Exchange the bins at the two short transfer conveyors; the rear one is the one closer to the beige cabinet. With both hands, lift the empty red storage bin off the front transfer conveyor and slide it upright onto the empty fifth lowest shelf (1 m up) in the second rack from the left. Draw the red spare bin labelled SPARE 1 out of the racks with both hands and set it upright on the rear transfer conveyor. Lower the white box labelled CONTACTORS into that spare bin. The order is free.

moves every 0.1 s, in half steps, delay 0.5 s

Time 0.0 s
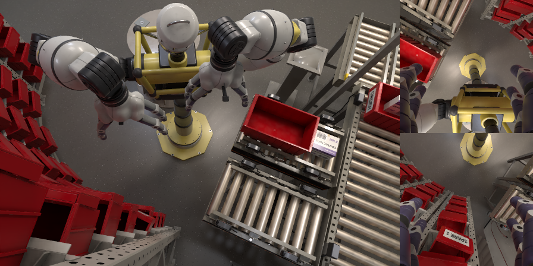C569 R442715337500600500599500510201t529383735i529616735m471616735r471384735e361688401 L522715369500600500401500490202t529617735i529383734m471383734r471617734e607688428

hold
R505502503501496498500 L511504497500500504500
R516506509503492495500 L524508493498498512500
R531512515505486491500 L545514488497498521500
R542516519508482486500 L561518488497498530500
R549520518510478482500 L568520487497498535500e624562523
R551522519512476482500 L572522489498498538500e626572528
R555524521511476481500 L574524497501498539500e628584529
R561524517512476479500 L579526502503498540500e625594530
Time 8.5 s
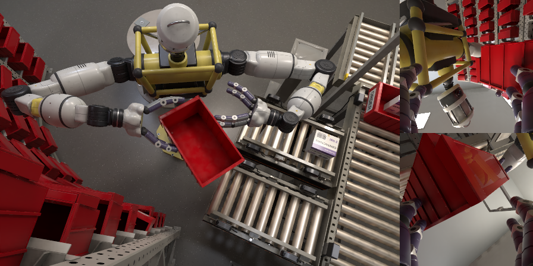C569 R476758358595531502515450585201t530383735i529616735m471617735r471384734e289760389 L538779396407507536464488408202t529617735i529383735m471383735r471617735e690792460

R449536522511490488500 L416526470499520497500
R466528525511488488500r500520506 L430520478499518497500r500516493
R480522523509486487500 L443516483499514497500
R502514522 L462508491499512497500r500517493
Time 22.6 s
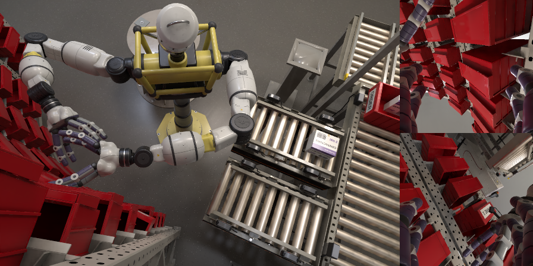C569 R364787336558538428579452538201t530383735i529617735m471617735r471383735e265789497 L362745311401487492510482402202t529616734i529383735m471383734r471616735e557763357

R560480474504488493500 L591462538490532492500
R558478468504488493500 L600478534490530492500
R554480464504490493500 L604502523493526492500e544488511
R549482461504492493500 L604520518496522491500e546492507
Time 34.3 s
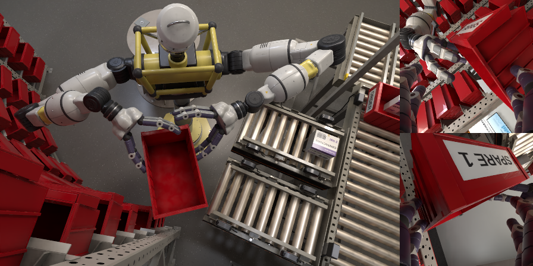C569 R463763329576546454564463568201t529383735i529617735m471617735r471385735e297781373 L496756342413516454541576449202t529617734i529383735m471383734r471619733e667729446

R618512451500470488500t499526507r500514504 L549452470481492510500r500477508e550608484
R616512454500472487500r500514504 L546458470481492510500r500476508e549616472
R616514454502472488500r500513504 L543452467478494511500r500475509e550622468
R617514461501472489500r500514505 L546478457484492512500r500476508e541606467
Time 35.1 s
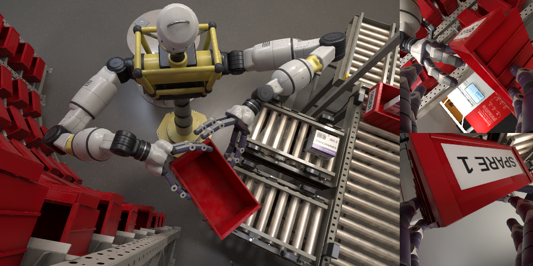C569 R505766303585548480538467586201t530382735i529617735m471617735r471385735e335787346 L527759329436517425559574466202t529614736i529383735m471383734r471620733e677740461

R613522482501480494500r500517506 L550522450492494514500t499495502e528588474
R614524487499480493500r500517506 L553522449490494510500r500480506
R613526489499482493500 L557524447488494509500t499496502r500480506
R614532492498484495500 L556524448487494507500t499496502
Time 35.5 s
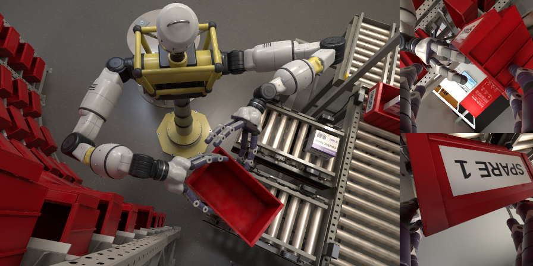C569 R525769291587548491526469591201t530383735i529617735m471617735r471381734e358789337 L542757321450517415567570475202t530614735i529383735m471383734r471615735e680747461

R611532497498486495500 L555526450490496506500t499496502
R608536502498488495500r500516505 L556530451490496506500
R606538503501488494500t499524507 L556536451491496504500t499495502e515548501
R595538506501490494500 L550536454489498503500r500477507e515544506
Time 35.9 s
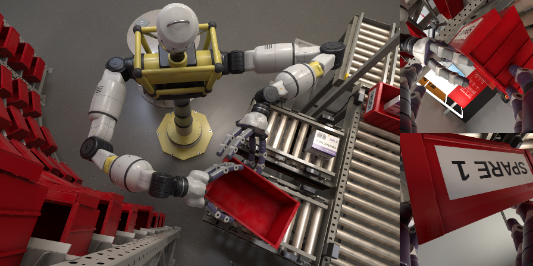C569 R548776281587549501515470594201t530384734i529617735m471617735r471383735e388790334 L558764312466521408570571490202t530614735i529383735m471383734r471617735e683755458

R586536510500490496500 L544532458489500503500t499494502
R572530514500492496500 L535526462489502503500r500476507
R559522517500492496500t498524506 L525520466489504503500t499493502
R537510520 L508508473
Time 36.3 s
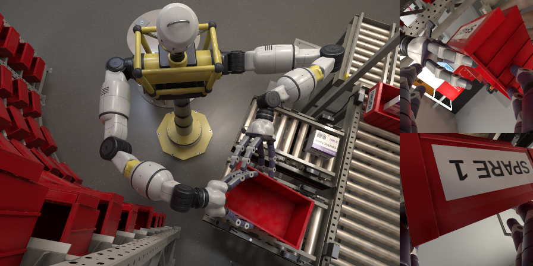C569 R565783276587549506510472596201t530384735i529617735m471617735r471384735e405790335 L571771306478524406571570501202t530617735i529383735m471383734r471618734e683758457

Lt499492502r500475507
Rr500515505 Lt499492503r500474508
Rt499523506 Lt499492503
L492496482
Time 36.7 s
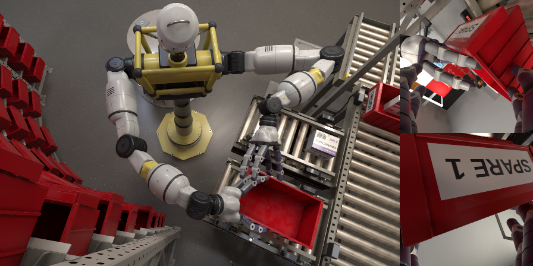C569 R580792273587549508506473596201t530384735i529617735m471617735r471384735e423790339 L583779301489528405572568511202t530618734i529383735m471383734r471619734e684759456

R515496527 L489498483t499492503r500474508
R512496527503490490500 L485498485482516499500
R511502526500490487500t499522506 L484504487481516497500
R510510528500490487500r500514504 L484512484483514498500
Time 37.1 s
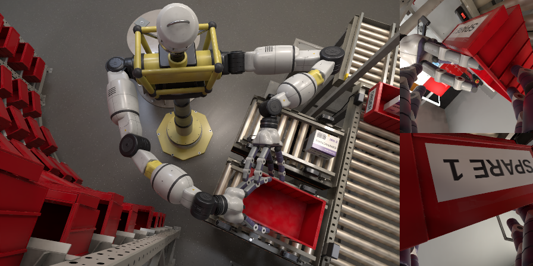C569 R583794272587549507507474596201t529384735i529617735m471617735r471384735e425790340 L585781300491529405572568514202t529617734i529383735m471383734r471618734e684759455

R512524527 L486524483484514500500r500473508
R513540526t498522506 L489540483
R515552527r500513504 L491550484r500474508
R515552527t498521506 L490552481r500474508
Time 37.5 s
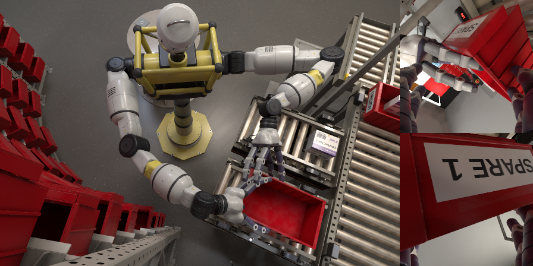C569 R583794272587548506507475597201t530384735i529617735m471617735r471384735e424791339 L585781300491528404573567513202t529617734i529383735m471383734r471618734e684759455

R513540526 L490540481e519568508
R515530527 L491528484487516507500
R516522525507490499500r500513505 L493520485488516509500
R514516524t499522506 L491514484488516509500r500474508
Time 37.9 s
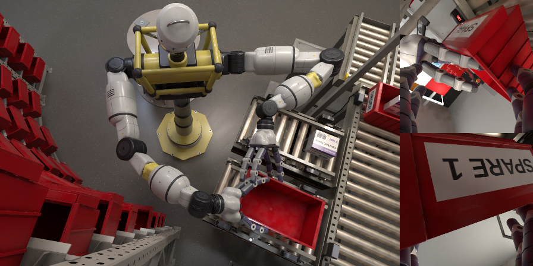C569 R582799272589545505506477597201t530384735i529617735m471617735r471384735e420798338 L584787301492527404576564512202t529617735i529383735m471383734r471617734e684762453

R512508520505492498500 L492506486489514508500
R510504515503494499500 L492502493494510506500
R508500507 L496498500497506505500r500478506
R504498500503494499500t499519505 L499496506497506505500t500498501r500481505
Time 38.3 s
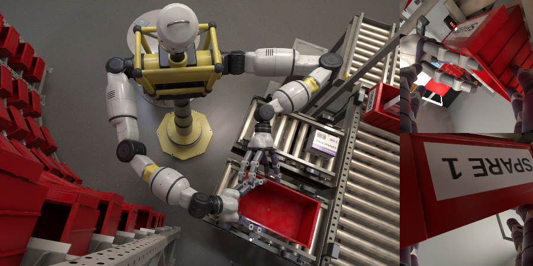C569 R582809272589544505506476597201t529383735i529617735m471617735r471384734e418805338 L584798300493527404576564512202t529617735i529383735m471383734r471617734e685768451

R500496496501496498500t499515504r500507502 L501496507496506503500t500501500r500483504
Rt499509502r500502500 L499498502t500503499r500487503
Rt499504501r500498499 L496498498t501505498r500492502
R504498505t499501500r500494498 L497498496496506503500t501505498r500495502
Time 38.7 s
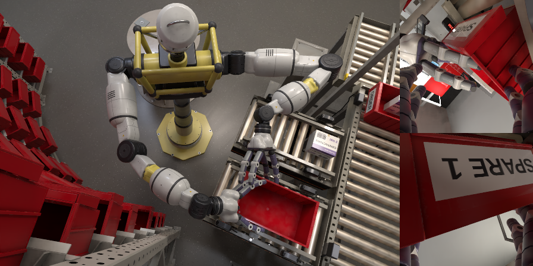C569 R582812272589545505507475597201t529386736i529617735m471617735r471385736e418806338 L584800301493528404575565514202t529612736i529383735m471383734r471612737e685769451

Rt499500500r500492497 Lr500498501
Rt499499499r500492497 Lr500500501
Rt500498499r500494498 Lr500501500
Rt500496499 Lr500501500
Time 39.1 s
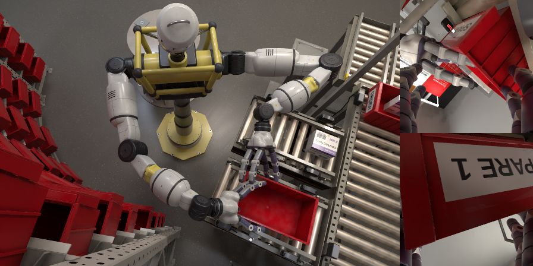C569 R582812270589546506506475597195t529396739i529617735m471617735r471394739e420805338 L585800303494529404574565515202t529612737i529383735m471383734r471604739e686769452

Rt500496499 Lr500501499
R497498496t500496499 L501496503r500502499
R493490485t501496499 L505490516r500503498
R486476479 L507476524r500504498
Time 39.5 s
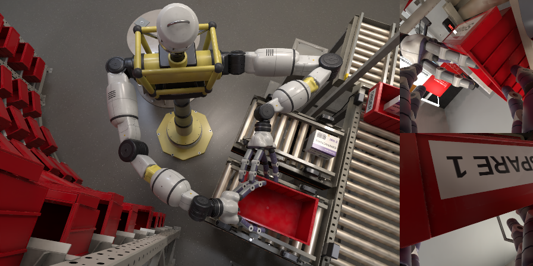C569 R582812270589545507506475597199t529391737i529617735m471617735r471387736e420805338 L585800303493528404574566514202t530617735i529383735m471383734r471608738e686770453

R489456487 L503456520r500505498e504492525
R491444495 L500448509t500490500i500510499m500510500r500494499
R492450498 L504454502502500496500t500487500i500512499m500513500r500490499
R493462496 L520472502504500493500t500489500i500510499m500512500r500489499
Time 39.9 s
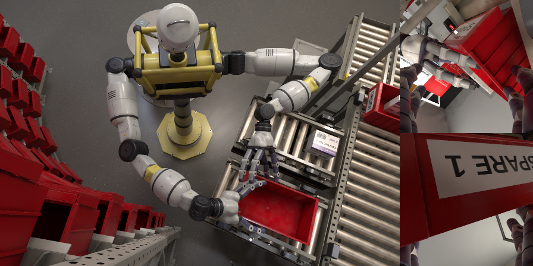C569 R582812270589545507505475597201t529386736i529617735m471617735r471383735e421805338 L584799303492528404574566513202t530617734i529383735m471383734r471611737e686771453

R495476493 L547494501508502489500t500493500i500510500m500510500r500490500
R493482492 L570508502513504484500t500495500i500505500m500505500r500495500
R487484495 L580512507515504481500t500495500i500505500m500504500r500496500
R476484498 L585512512517504482500t500502501i500506501m500507501r500493501
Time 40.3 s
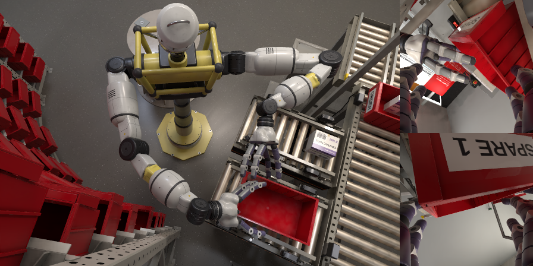C569 R580804268589545508504475597201t530383735i529617735m471617735r471383735e422799339 L585791307491527404574566512202t530615735i529386735m471386735r471613735e687770458

R468490505 L583510516519506483500t500502500i500502500m500501500r500499500
R462494511 L582510520519506481500t500498500i500506501m500505501r500495501
R457498515 L583508527521508482500t500488501i500516502m500515502r500486502
R451500519 L586508534521508482500t500498500i500501500m500501500r500499500
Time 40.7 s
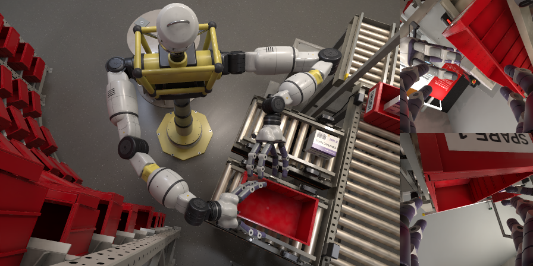C569 R578797266589545507505475597201t530383735i529617735m471617735r471383735e423795339 L594789308492534406580559515175t530601735i529400735m471401735r471599735e688772464

R449500522 L586508538524510481500t500501499i500494499m500494499r500506499
R447500521 L591510543526512482500i500489498
R448500520 L592510548526514482500
R451500519e459516496 L594510554527516480500
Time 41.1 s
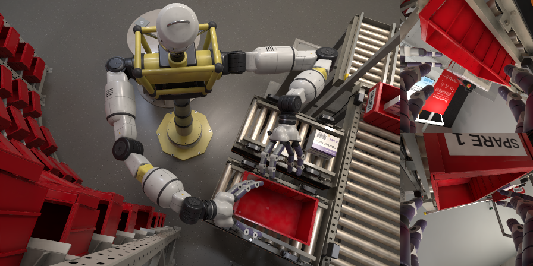C569 R572795267589545506506475597201t530383735i529617735m471617735r471383735e414796337 L612792311493547412588544516171t530601735i529404735m471404735r471595735e691781474

R462500516e469516499 L595512556528518481500
R469500510e480510498 L594514558527518483500
R482500508 L593516560527520483500
L591514559525520484500
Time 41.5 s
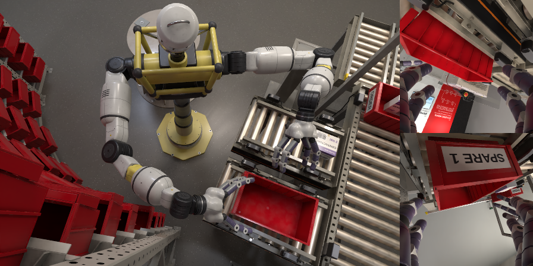C569 R561795272589545505507476597201t530383735i529617735m471617735r471383735e399800334 L631795320491561421595529512168t530597735i529404735m471404735r471596735e692789481

R500502500 L591516559525522484500
L589520558525522484500
L592522557525522484500
L588522555522522485500
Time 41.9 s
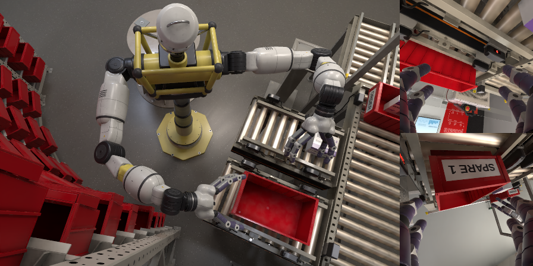C569 R552795275589545506506476597201t530383735i529617735m471617735r471383735e390803334 L651798333488574434599516500170t530598734i529402734m471403735r471597735e692795486

L588522552522524485500
L577522547519520486500
L560516535516514488500
L539512524510508490500
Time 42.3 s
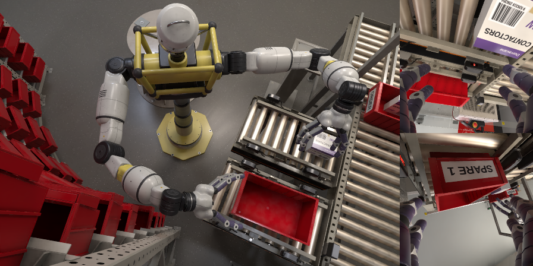C569 R552795276589545507505475597201t530383735i529617735m471617735r471383735e390804334 L670801347485584448598507482170t530598734i529402734m471403735r471597735e692797488

L519506511507502492500
hold
hold
hold
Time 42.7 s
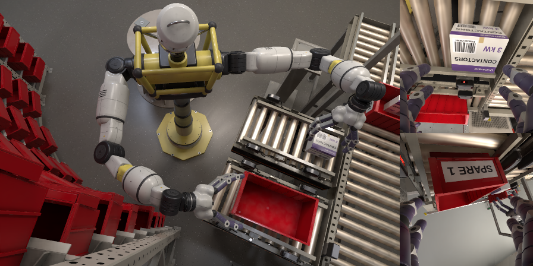C569 R552795275589545507505475597201t530383735i529617735m471617735r471383735e390804334 L688806358483591462593502463170t530598734i529402734m471403735r471597735e692796487

hold
hold
R500502500 L501502498
hold
